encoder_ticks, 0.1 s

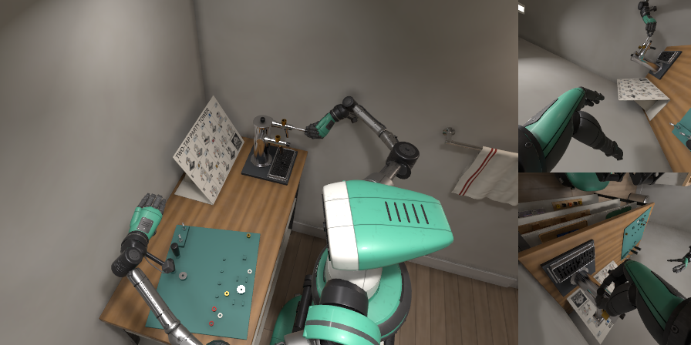R joints 105 121 -95 79 133 -77 -170, 295 -682 999, 84 -22 -50, -1 91 -42, 5, tips 16 33 124, 17 59 125, 6 45 63, -10 43 56, -22 42 51. L joints 89 30 -57 66 122 -60 -76, 642 30 1162, 42 -50 -76, 14 86 -49, 96, tips 15 12 123, 21 -106 124, 4 -106 125, -13 -107 122, -28 -104 102. Torso joints 249. Base. Camera 169 501 2084, 18 -62 -76, -95 -30 2
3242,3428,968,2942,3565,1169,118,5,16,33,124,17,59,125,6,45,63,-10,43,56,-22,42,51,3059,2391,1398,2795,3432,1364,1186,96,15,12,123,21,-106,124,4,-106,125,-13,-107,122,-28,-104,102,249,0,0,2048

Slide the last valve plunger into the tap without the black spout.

3244,3399,962,2930,3566,1183,127,0,18,50,118,19,43,119,6,45,63,-10,42,56,-21,42,51,3059,2390,1398,2794,3433,1363,1186,96,15,12,123,21,-106,124,4,-106,125,-13,-107,122,-28,-104,102,249,0,0,2048
